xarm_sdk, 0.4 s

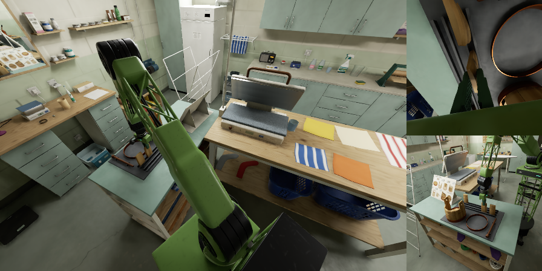R 832 -20 112, 0 0 -100, 92 39 0, 12. Base. Camera 2 141 952, 54 -47 -70, -66 -75 0
arm.set_servo_cartesian([832.4, -20.2, 112.1, 180.0, 0.1, 113.0])
arm.set_gripper_position(99)
base.move(0.0, 0.0, 0.0)

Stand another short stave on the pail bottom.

arm.set_servo_cartesian([844.2, -37.8, 155.8, 179.9, 0.1, 98.7])
arm.set_gripper_position(65)
base.move(-0.2, 0.1, 0.0)
